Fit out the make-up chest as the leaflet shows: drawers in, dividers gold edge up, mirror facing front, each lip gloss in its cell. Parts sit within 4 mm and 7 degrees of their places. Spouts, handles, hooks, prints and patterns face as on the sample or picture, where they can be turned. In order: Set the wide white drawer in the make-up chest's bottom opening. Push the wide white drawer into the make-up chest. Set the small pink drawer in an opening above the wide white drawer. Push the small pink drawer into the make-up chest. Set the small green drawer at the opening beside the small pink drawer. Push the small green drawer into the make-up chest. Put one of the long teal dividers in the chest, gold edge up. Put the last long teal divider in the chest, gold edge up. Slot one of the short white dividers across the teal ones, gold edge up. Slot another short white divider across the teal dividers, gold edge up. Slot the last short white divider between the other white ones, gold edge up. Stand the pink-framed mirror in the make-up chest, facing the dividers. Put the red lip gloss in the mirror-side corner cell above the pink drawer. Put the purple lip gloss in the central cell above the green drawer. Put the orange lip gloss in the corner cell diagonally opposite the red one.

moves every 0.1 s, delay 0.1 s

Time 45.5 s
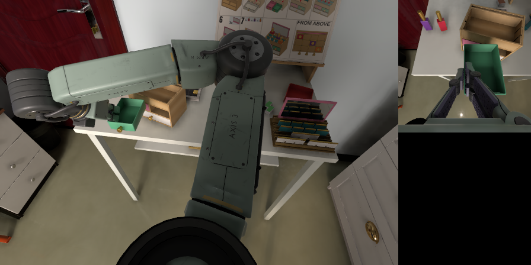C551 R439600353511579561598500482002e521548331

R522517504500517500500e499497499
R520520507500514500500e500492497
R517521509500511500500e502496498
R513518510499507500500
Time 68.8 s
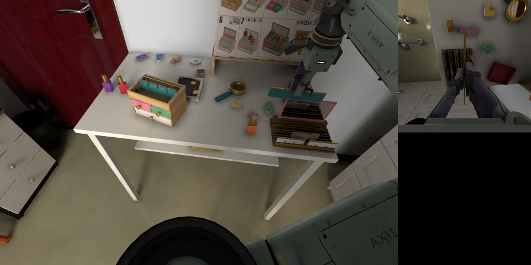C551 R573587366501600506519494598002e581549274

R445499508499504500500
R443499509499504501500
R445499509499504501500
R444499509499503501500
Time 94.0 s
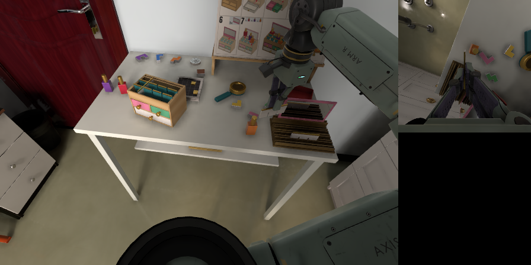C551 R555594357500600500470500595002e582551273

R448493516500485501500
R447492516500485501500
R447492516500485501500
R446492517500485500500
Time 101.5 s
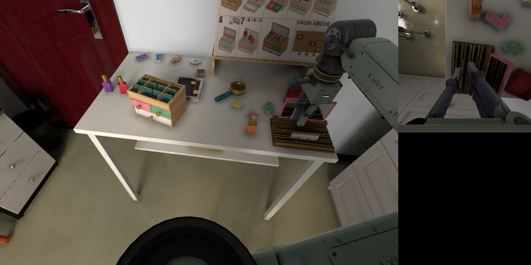C551 R582607354500600500506500600013e586557264

R517504496500505499500
R509502497500503499500
hold
hold
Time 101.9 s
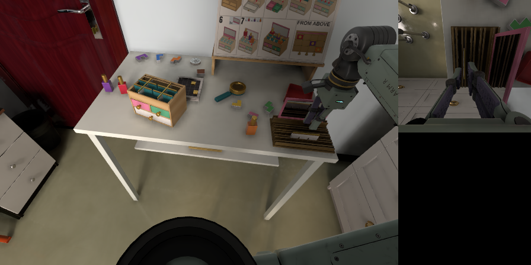C551 R590608352500600500514500599013e586558262

hold
hold
R499508501
R499516501
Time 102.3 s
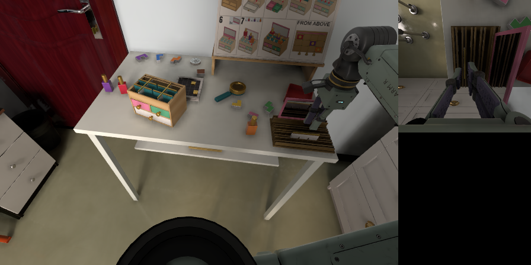C551 R590609351500600500515500599013e586558262

R499522501
R500520500
R501517500
R500513500
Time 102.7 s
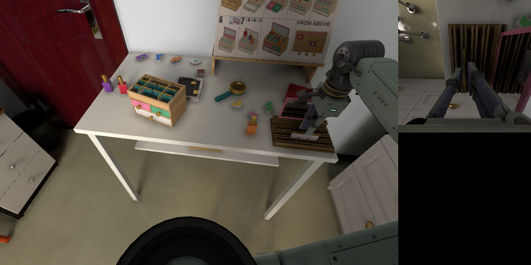C551 R590617352500600500515500599013e587562262

hold
R500502500
R500500500
R500500500500500500487
hold
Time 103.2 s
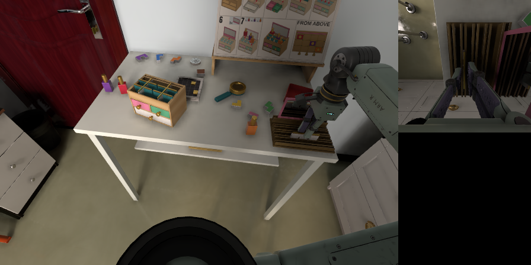C551 R590619352500600500515500599013e587564262

hold
hold
hold
hold
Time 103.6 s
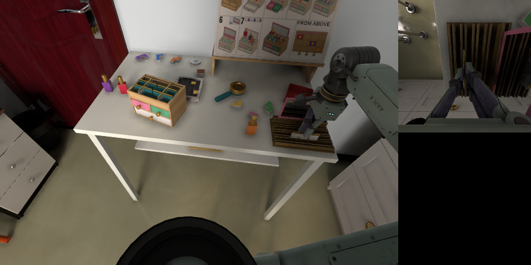C551 R590619352500600500515500599003e587564262

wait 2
R500492500
R500482500
R497473501500499500500
R492470502500497500500
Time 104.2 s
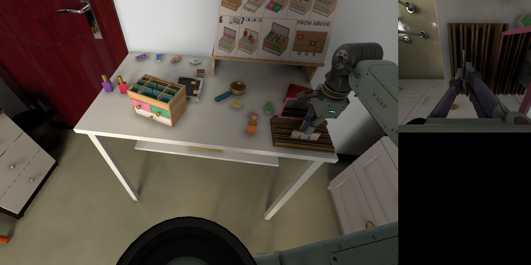C551 R590617352500600500515500599002e587562262

R479468506500494500500
R466469509500490500500
R457471512500488500500
R452473513500486501500
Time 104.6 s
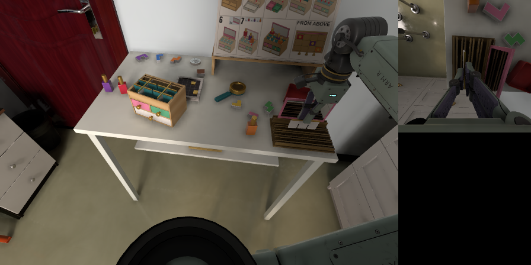C551 R582603354501600500507500600002e585555264

R451479513499486501500
R449483514500485500500
R448489515500485500500
R447491515500485500500
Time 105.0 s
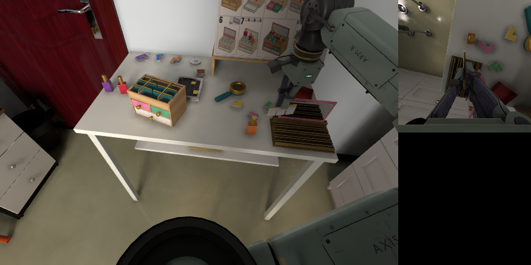C551 R562594359500600500486500599002e582550273

R448493514500485501500
R446493515500485501500
R447493515500485500500
R447492515500485500500
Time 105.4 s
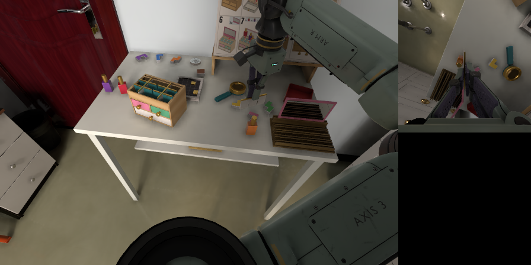C551 R540591366500600500465500594002e577548285

R447492514500485501500
R447493514500485501500
R447493514501485500500
R447493515501485500500
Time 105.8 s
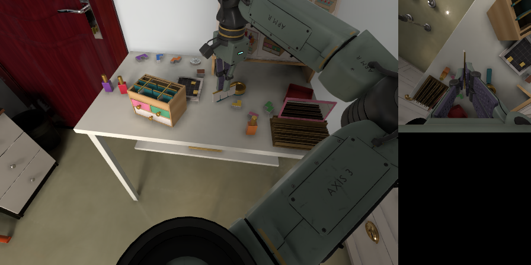C551 R521588371500600499448501586002e568546299

R447492515501485500500
R446493515500485501500
R447495515500485500500
R447497515500484500500
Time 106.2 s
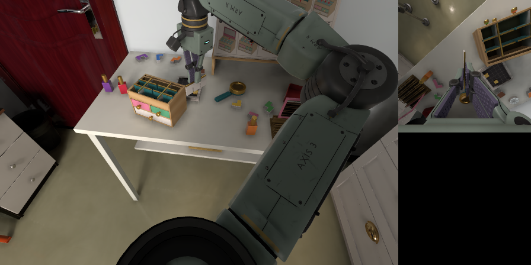C551 R496584378500600500429500571002e554544312

R449500514501485500500
R451503513501486501500
R458507511501488501500
R467510509501490500500
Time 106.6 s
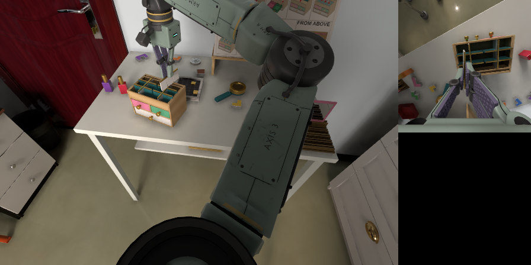C551 R477584383501600500417501556002e538544323

R476509507500493500500
R484507505500496500500
hold
R497501501501499501500
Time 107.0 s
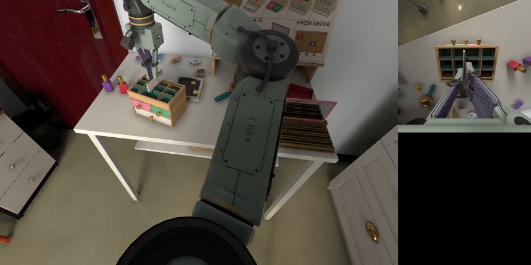C551 R464588387501600500410501544002e529546328

R500499500
hold
hold
R500501500500500501500
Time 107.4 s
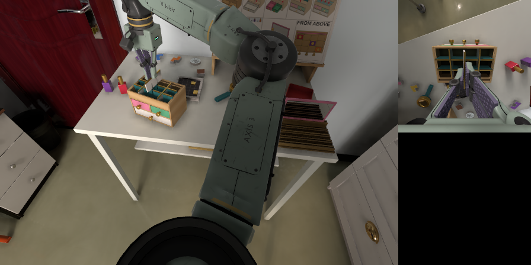C551 R463588387500600501410499544002e529547328

R500502500501500502500
R500502500501500502500
R500502500501500502500
R499503500501500502500
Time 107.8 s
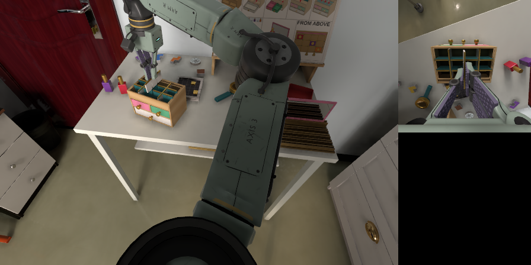C551 R463588387497600502410497544002e531547328

R499504500501500502500
R500504500
R500504500
R500504500
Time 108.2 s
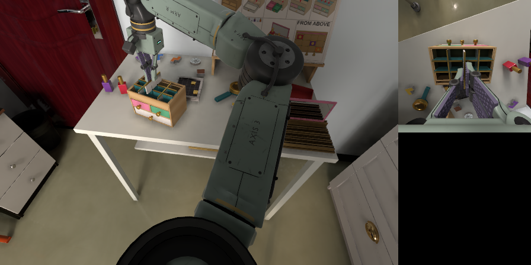C551 R463590387495600503410495543002e532549327

R500503500
R500502500
hold
hold
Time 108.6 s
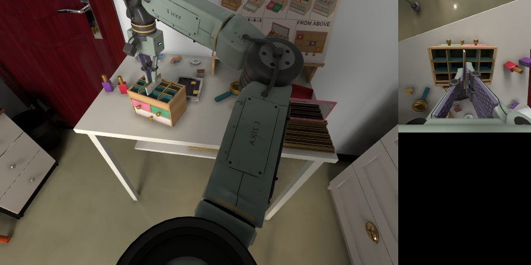C551 R463591387495600503410495543002e533549328

hold
R500505500
R500510500
R500513500
R500512500
